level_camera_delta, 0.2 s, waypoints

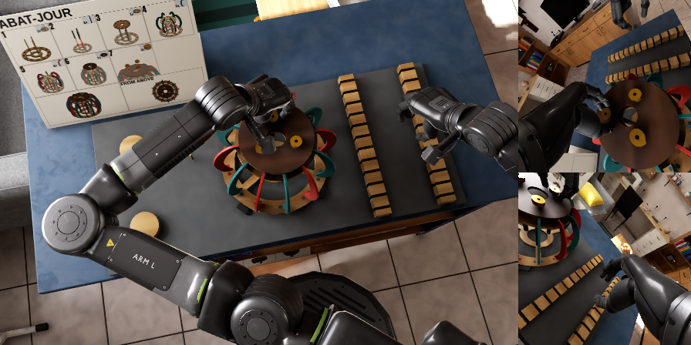R 309 954 363, 0 100 0, -52 0 85, 36, tips 15 22 124, 23 72 125, 6 72 125, -10 40 66, -21 39 60. L 20 958 386, 0 100 0, -77 0 -63, 30, tips 15 -24 125, 24 -69 126, 6 -69 125, -10 -40 63, -21 -38 57. Base. Camera 1165, -1 96 27, 100 1 0

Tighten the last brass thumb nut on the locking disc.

R500501500500500500501t500500501i500500501m500501500r500500500l500500500 L500500500500454500499t500499500i500500500m500500500r500500502l500500501
